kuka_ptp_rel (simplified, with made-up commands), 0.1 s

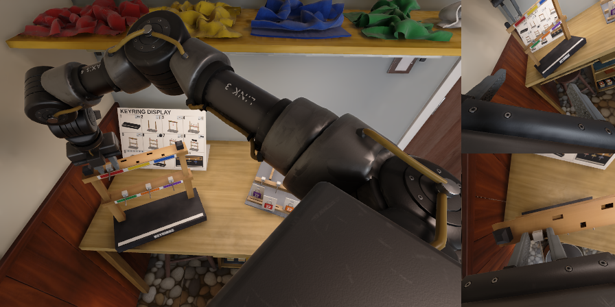R joints 101 2 -119 65 -67 10 -3, 663 -110 328, 20 -8 -98, -38 -92 0, 30. L joints -27 34 -24 139 -5 -26 150, 342 138 267, 75 -59 -30, -59 -40 -69, 110. Torso joints 929. Base. Head -45 46. Camera 107 -57 826, 49 -49 -72, -71 -71 0

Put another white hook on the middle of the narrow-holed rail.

R: PTP_REL {A1 0.13, A2 -0.04, A3 0.03, A4 -0.08, A5 -0.10, A6 0.14, A7 -0.06}
